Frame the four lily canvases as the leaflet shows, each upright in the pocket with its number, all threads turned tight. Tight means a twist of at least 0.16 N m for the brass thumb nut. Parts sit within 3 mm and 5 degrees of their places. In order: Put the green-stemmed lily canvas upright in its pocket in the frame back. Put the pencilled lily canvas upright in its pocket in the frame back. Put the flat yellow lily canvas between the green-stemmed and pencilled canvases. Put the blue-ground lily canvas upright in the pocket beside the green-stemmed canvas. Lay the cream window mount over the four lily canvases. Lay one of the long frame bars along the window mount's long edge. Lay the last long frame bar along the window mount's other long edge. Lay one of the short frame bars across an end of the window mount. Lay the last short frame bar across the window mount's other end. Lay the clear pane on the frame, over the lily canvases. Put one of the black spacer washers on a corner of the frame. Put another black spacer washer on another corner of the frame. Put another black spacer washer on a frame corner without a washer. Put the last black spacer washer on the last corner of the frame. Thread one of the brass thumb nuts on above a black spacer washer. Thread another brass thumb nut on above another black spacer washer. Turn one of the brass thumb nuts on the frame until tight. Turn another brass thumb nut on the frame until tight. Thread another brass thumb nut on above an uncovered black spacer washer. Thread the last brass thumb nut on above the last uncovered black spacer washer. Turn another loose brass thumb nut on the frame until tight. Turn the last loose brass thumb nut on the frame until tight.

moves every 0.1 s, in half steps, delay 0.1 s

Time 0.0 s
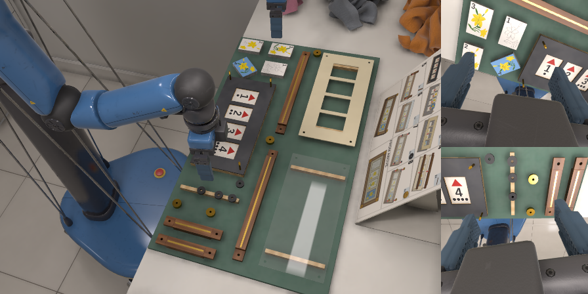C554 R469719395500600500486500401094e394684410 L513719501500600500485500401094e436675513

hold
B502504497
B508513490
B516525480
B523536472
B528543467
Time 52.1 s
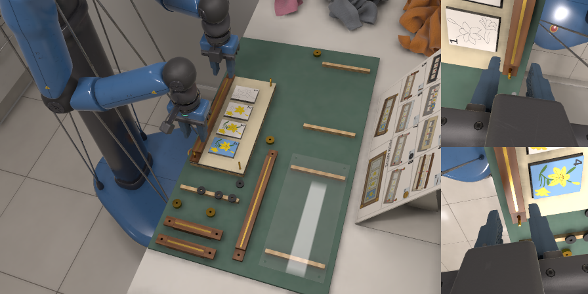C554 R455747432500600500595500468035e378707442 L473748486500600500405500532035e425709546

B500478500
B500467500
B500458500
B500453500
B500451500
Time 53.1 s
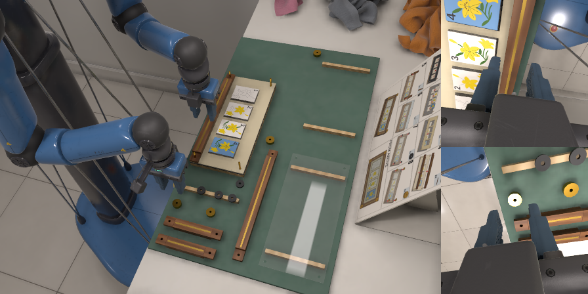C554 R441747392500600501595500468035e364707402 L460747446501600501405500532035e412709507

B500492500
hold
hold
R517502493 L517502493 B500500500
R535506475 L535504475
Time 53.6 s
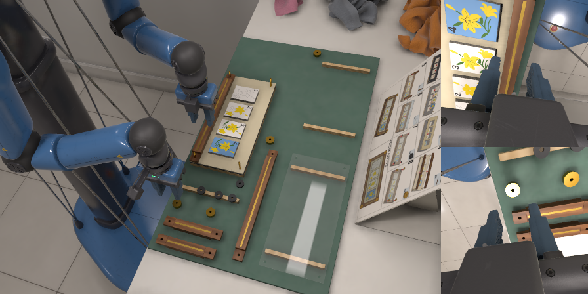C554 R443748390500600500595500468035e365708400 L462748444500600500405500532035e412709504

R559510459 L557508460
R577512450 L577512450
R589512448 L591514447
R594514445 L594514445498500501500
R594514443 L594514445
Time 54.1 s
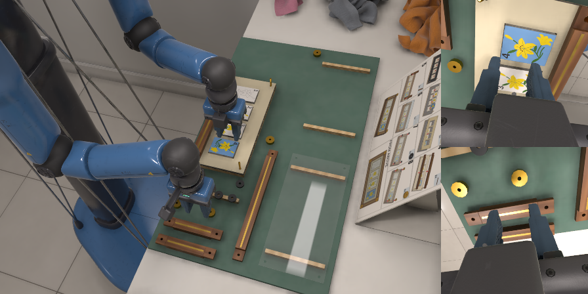C554 R463751377500600501595500468035e388709396 L482751431499600500405499532035e427707487

R590514445 L592516444
R581524450497500499500 L579524449
R565536459 L564534460
R538538476 L538538476
R514532492 L514534492
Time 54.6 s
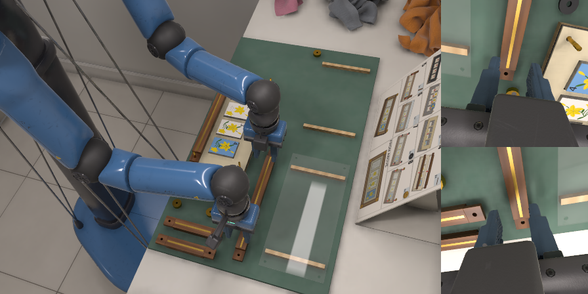C554 R483759364499600500595500468035e407705389 L501759419499600500405499532035e443700474

R500518500 L502520499
hold
R498500501500500500500
hold
hold
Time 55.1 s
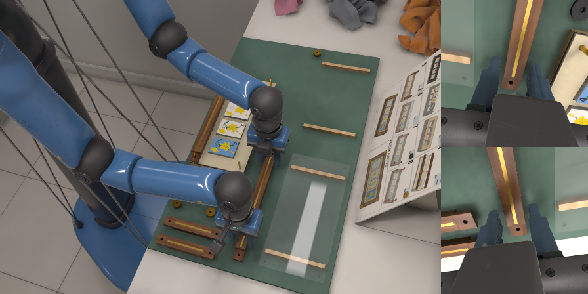C554 R483761364500600500595500468035e407704389 L501762419500600500405500532035e443700473

R499508503 L497506499
R497514503 L496512500
R496514501 L496514501
R498510501 L498510501
R500506500 L500506500
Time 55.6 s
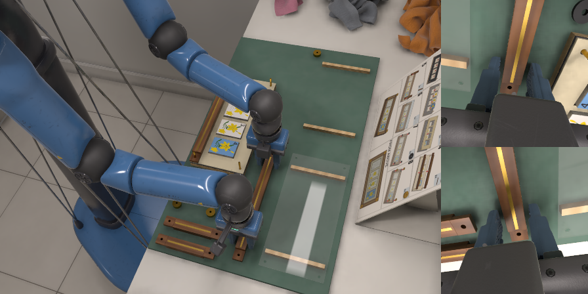C554 R483764365500600500595500468035e407705389 L501764419500600500405500532035e443700473

hold
hold
R500500500500500500465 L500498500500500500465
hold
hold
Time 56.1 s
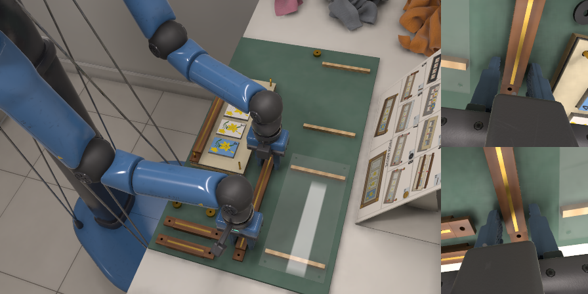C554 R483765365500600500595500468033e407705389 L501765419500600500405500532030e443700473

R500498500
hold
hold
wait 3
R499476503 L499476503
R501452508 L501452508
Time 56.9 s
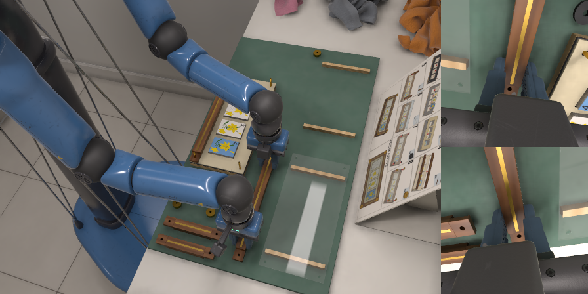C554 R483764365500600500595500468024e407705389 L501764419500600500405500532024e443701474

R504436531 L503438529
R507434555 L506436553
R509454578 L509454578
R512478594 L511478593
R511494599 L511494599
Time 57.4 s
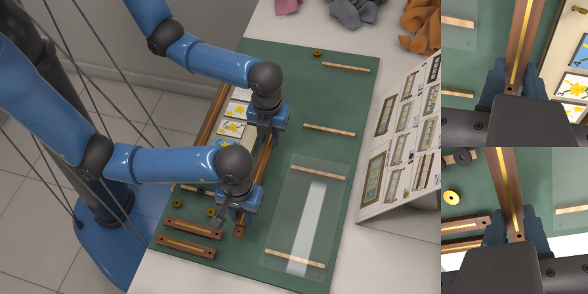C554 R485750378500600499595500468024e407705394 L503750432500600499405500532024e439704482

R514500600 L512500601
R514502600 L511502599
R511502599 L511502599
R511500599 L511502599
R512500594 L512502594
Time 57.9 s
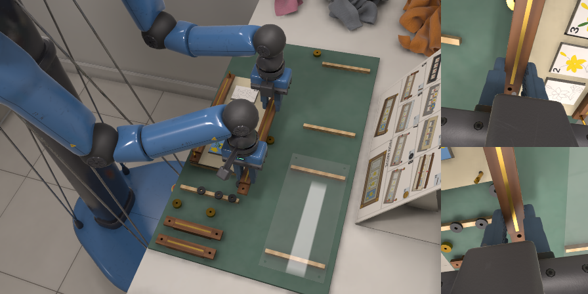C554 R488750406499600499595500468024e410704401 L506750460500600499405500532024e434707492

R510500574 L510502574
R507500549 L507502549
R503500525 L503500525
L500500506
hold
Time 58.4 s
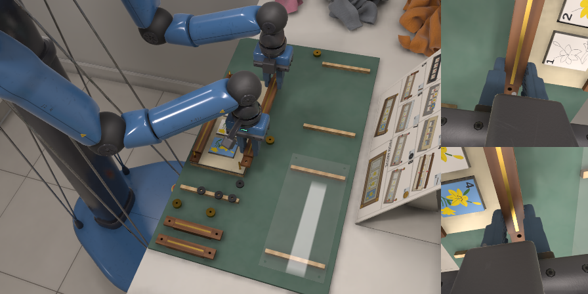C554 R490750421499600499595500468024e413703405 L508750475500600499405500532024e432707495

L500500500500500500500
hold
R496498501 L498502501
R485498506 L485502506
R473498508 L473500508
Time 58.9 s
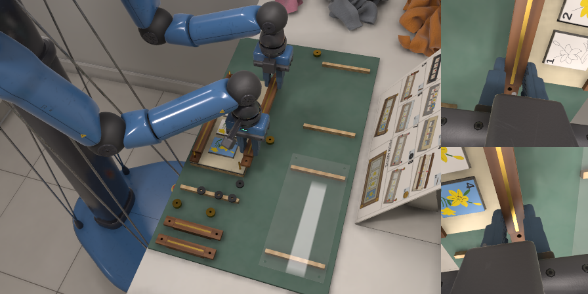C554 R489750421499600499595500468024e411703405 L508750475500600499405500533024e431707496

R477500507 L477502507
R485504506 L487504505
R494504502 L494506502
R500506500 L500510500
R500510500 L500514500
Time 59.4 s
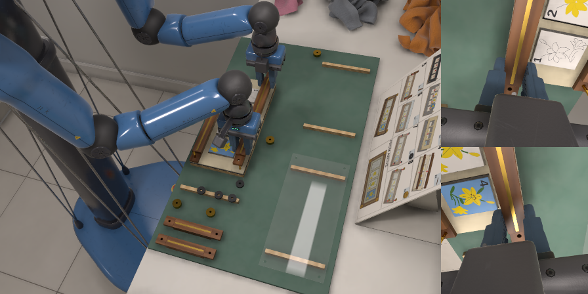C554 R485751422500600499595500468024e408704405 L503751476500600499405500532024e428708497

R500514500 L500514500
R498516501 L498518501
R498520501 L498520501
R500520500 L501522502
R502520499 L502522499
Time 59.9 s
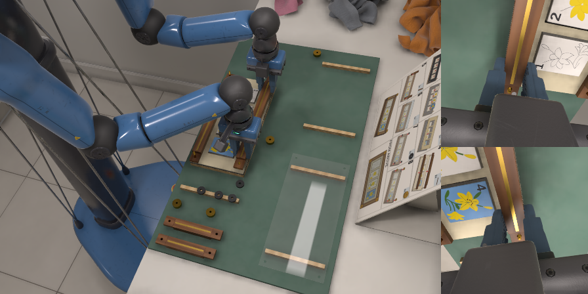C554 R485757422500600499595500468024e408704404 L503757476500600499405500532024e427708497

R502516499 L502518499
R502510499 L502512499
hold
hold
hold
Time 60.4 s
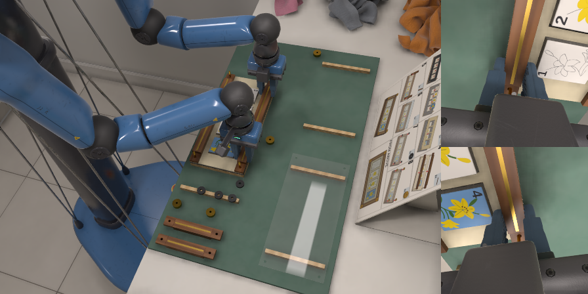C554 R485759422500600499595500468024e408704404 L504759476500600499405500532024e427708497

R503498501502500499511 L503500501502500499511
hold
hold
R500500500
R498502501500500500500
hold
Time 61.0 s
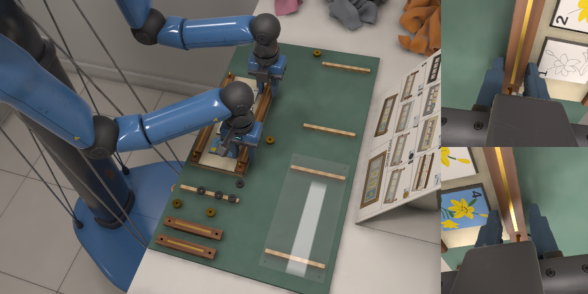C554 R485759422500600500595500468035e408704404 L504760476500600500405500532035e427708497

R497488497500502500500 L497488497500502500500
R494468491500504500500 L494464490500504500500
R482460471500514500500 L484456465500514500500
R462468437500528500500 L469468426500532500500
R448480411500540500500 L455482397500544500500
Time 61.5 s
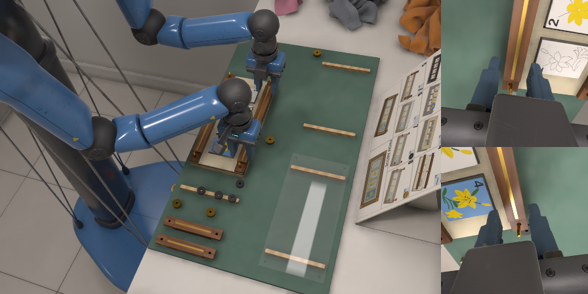C554 R481752415500600500590500457035e403706402 L500752468500600500410500545035e427708495

R440490397500546500500 L450492384500550500500
R438496393500548500500 L448498381500552500500
R438498393498548501500 L448500381498552501500
R439498395498548501500 L450498380498552501500
R437496396499548503500 L448500381498552501500
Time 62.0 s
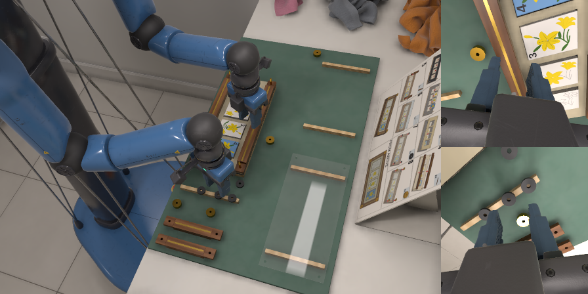C554 R466751389501600500566500425035e387709397 L487751438500600500438500578035e428707488

R436496394499550503500 L448500381498552501500
R438498393498550501500 L450500378498554501500
R438498393498548501500 L450498378498554501500
R438496393498548501500 L450498378498552501500
R440498397498546501500 L450498378498552501500
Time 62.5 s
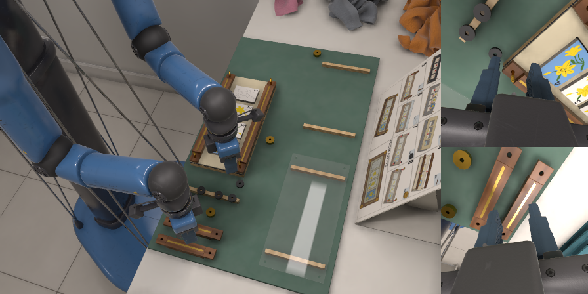C554 R449750360500600501525501403035e381709397 L473751405500600500484500599035e432702470

R445498404498544501500 L450498380498552501500
R454498421498536501500 L453510387498548501500
R467498444498526501500 L458530398500544500500
R483498468498514501500 L469542426498532501500
R495498487 L486544465498516501500
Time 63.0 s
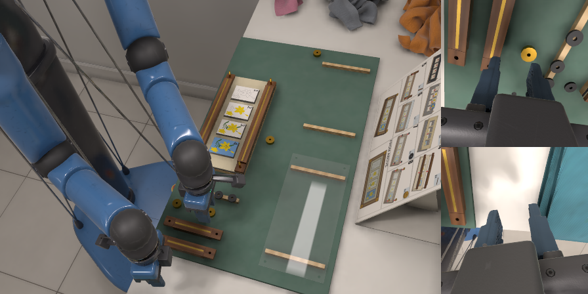C554 R437749339501600500492500400035e383709395 L460756375500600501528499596035e433691449

R499500498 L496534491
L502516499
hold
hold
hold
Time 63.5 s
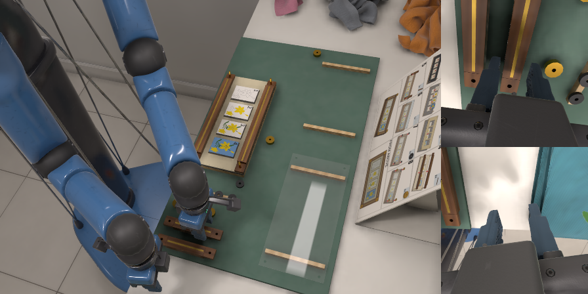C554 R436749338500600500491500400035e383709395 L459761373500600500532500595035e433690447

L497502499
L496506500
L496514501
L498516501499500498465
L500510500
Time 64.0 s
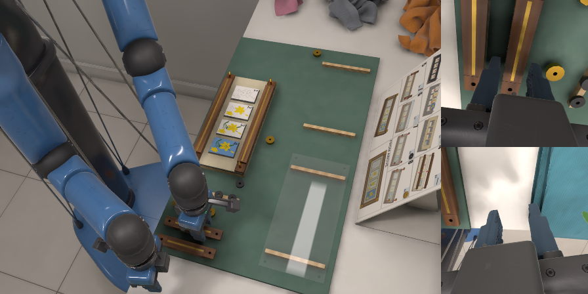C554 R436749338500600500491500400035e383709395 L459764373500600500532500595035e433690447

hold
hold
hold
hold
hold
L500500500
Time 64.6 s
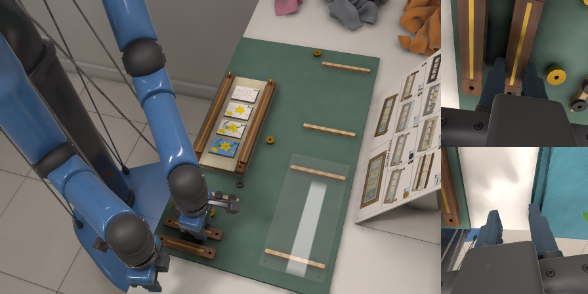C554 R436749338500600500491500400035e383709395 L459765373500600500532500595024e433690447

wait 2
L501478502500498500500
R501500504500502500500 L502454510500494500500
R504502520500506500500 L507440534501474502500
R508508542500510500500 L512440562501450502500
R514516572500518500500 L519462591500430500500
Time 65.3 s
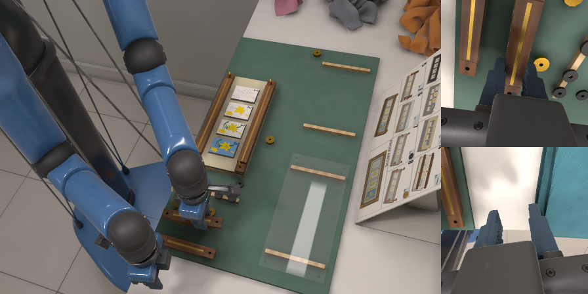C554 R437750343500600500487500401035e381709397 L460753379500600499512501599024e432695455

R517520592500524500500 L523488613500414500500
R519528596500524500500 L524500622501406502500
R518536583500520500500 L524502622503404501500
R510540552500512500500 L526502621503404501500
R504536520502506499500 L526502621501404502500
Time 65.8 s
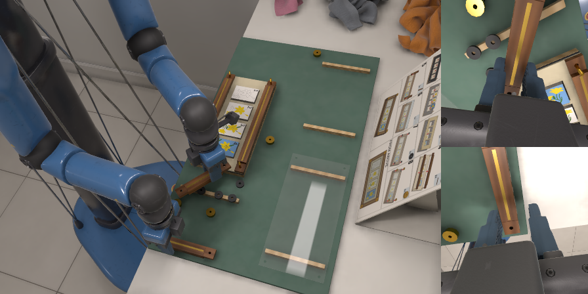C554 R442759365499600499469499405035e372709402 L467751412500600499432501573024e427706480

R502522506 L524502620501404502500
L524504620503404501500
L525504622503404501500
L526502621502404499500
L526500621502404499500
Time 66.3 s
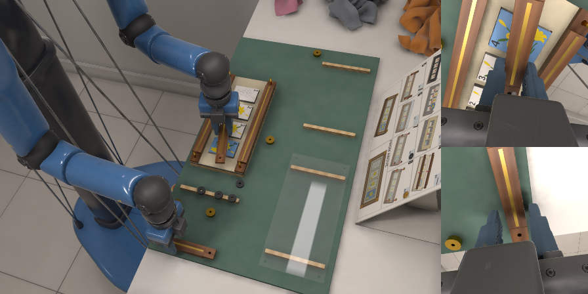C554 R442761365500600500468500405035e372709402 L474752445500600499400500491024e417709498

L524502622503404501500
L524502622503404501500
L525502617502406499500
L522502605502416499500
L519502591502428499500
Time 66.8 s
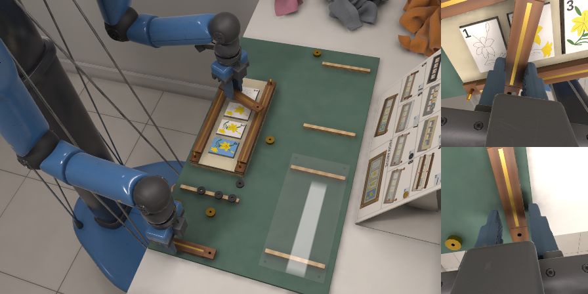C554 R442761365500600500468500405035e372709402 L481752476500600499443499418024e407709503

L515500565502448499500
L510500541502468499500
L506500519502484499500
L500500506
hold
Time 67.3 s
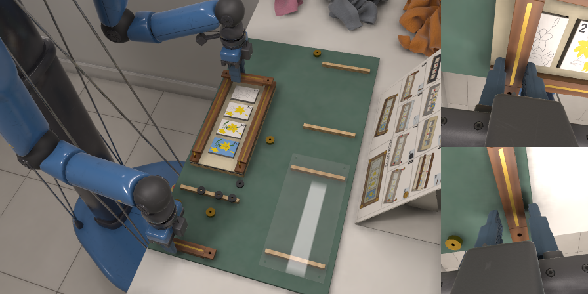C554 R442762365500600500468500405035e372709402 L483752487501600500468500405024e406709502

L500500500
R500500500 L501500502
R498506501 L506500515501500502500
R497514499 L510502526
R500514500 L509502522
R500510500500500500465 L504504511
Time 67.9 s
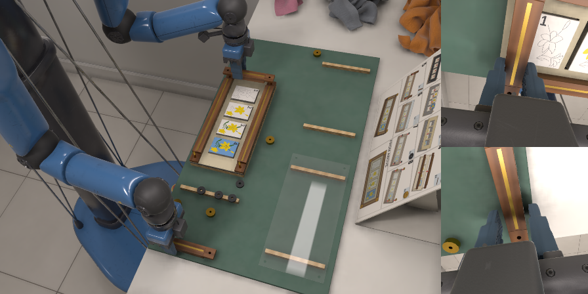C554 R442764365500600500468500405035e371709403 L485753491500600500468500405024e407709501

L501506504
L501508502
R500500500 L498510501
L498512501
L500512500
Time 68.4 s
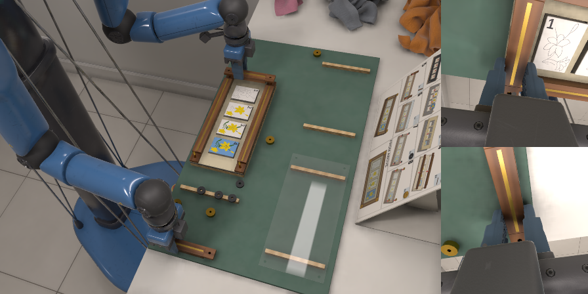C554 R442764365500600500468500405024e371708403 L485755491500600500468500405024e406709501

L500512500
L501510502
L501508502
L501508502
L500508500
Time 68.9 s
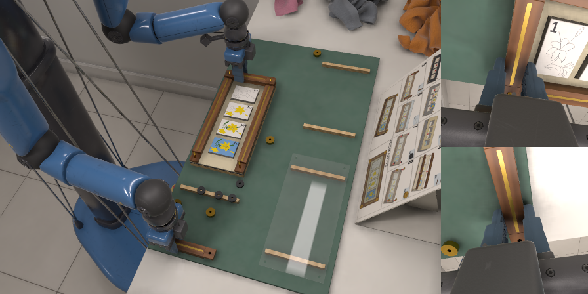C554 R442764365500600500468500405024e371708403 L485758491500600500468500405024e406709501

L500508500
L500508500
hold
hold
L500502500498500501510
hold
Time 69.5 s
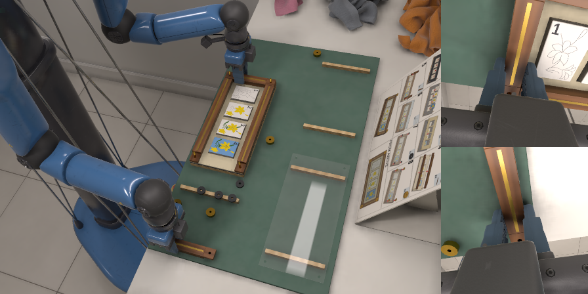C554 R442764365500600500468500405024e371708403 L485759491500600500468500405024e406709501

hold
hold
hold
hold
R501488502 L501488497
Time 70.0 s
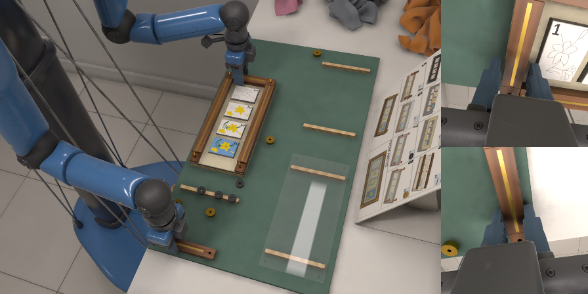C554 R442764365500600500468500405024e371709403 L485760491499600499468499405034e406709501

R500466504 L504468494
R507448523 L516462470498500501540
R520438555 L533470435496500501540
R531450583 L547482412494500502540
R537478604 L555492399493500503540
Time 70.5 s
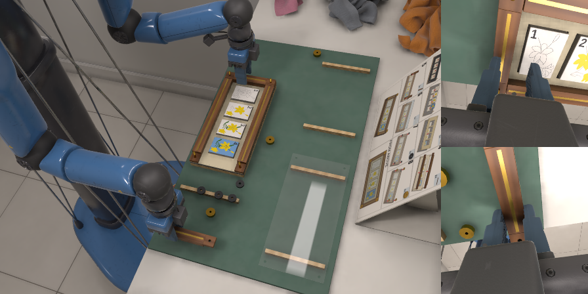C554 R445753374500600499468499405024e371709401 L490752481499600498468498405044e416709500

R541496613 L557498394491500504540
R541502615 L555500394490500502529
R539502614 L554500392492500501500
R537502610 L554498392493500503500
R530500591 L557498394490500502500
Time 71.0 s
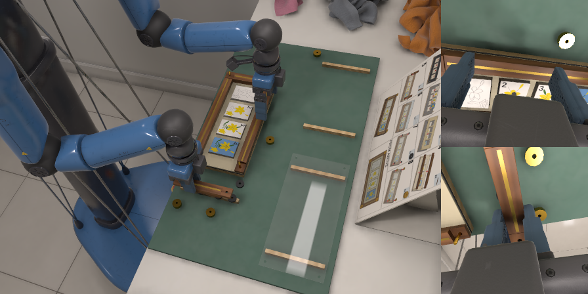C554 R455752404500600499468499405024e379709398 L505752452496600491468490406094e438705489

R521500565 L557500394490498502500
R513502538 L555500394490498502500
L554498392492500501500
R501500502 L552502398492500501500
L549512405492500501500
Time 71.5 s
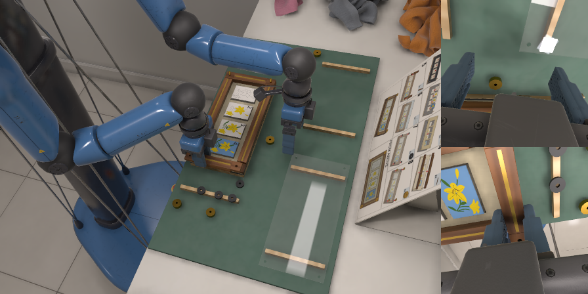C554 R459752417500600500468500405024e383709399 L520752423494598484468483407094e458694473

L537524431494500500500
L519532467
L507528491
hold
hold
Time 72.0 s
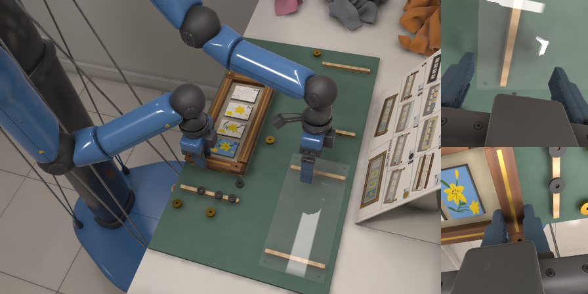C554 R459752417500600500468500405024e383709399 L527758410493598480469479407094e466685466

hold
hold
R506500515
R509500529
R508502525
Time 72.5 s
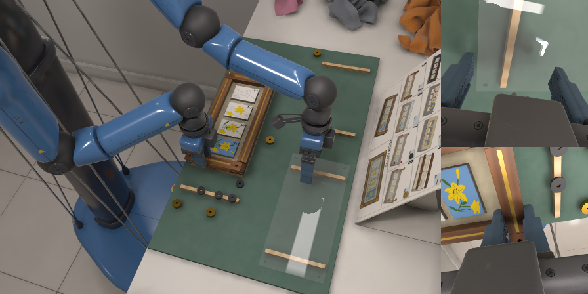C554 R460752419500600500468500405024e385709399 L527758410493598480469479407094e466685466

R503504514
R502506506 L498500501
R501508502
R500510500
R497512499
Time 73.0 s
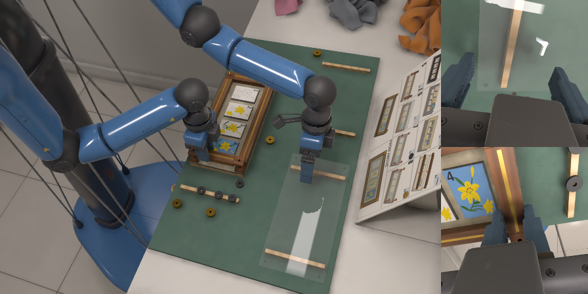C554 R461754422500600500468500405024e386709400 L527759411493598480469479407094e465686466

R499512498
R500510500
R500508500
R499508498
R499508498
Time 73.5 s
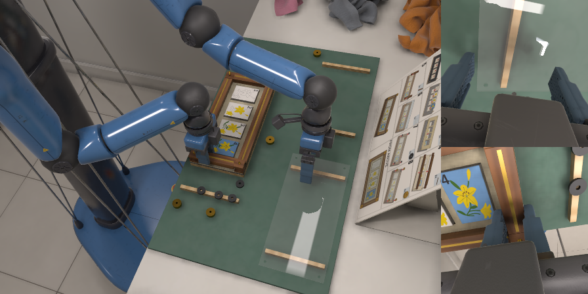C554 R461757421500600500468500405024e385709399 L527759411493598480469479407094e465686466

R499510498
R499510498
R499508498
hold
hold
